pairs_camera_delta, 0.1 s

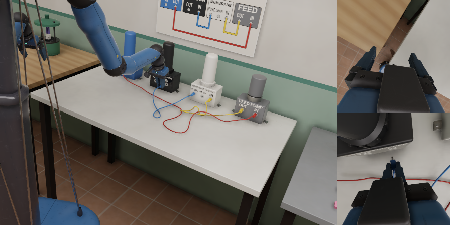R -43 -152 1819, 9 68 73, 86 32 -41, 14. L -684 -289 1692, -1 60 80, 99 13 -8, 94. Base. Camera 1593, 10 -87 -48

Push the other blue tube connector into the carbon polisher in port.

R: position x=+3 y=+1 z=+2 rotation rx=+0.0 ry=-0.2 rz=-0.1 grip=-14 | L: position x=+0 y=+0 z=+0
